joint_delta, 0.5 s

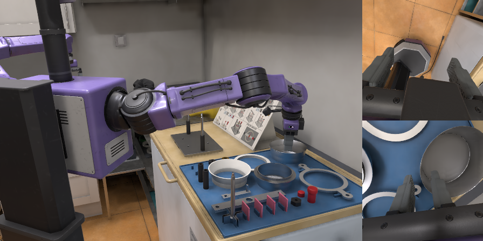R joints 125 67 30 66 98 74 -132, 534 -593 94, 17 4 -98, 98 12 17, 30. L joints 158 60 32 99 82 112 -148, 470 380 293, 0 0 -100, 70 -71 0, 94. Torso joints 688. Base. Camera -587 -645 567, 87 38 -32, 39 -92 -5

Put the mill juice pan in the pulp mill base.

R472503507491511470493494 L499499500499500500500500 B500500500
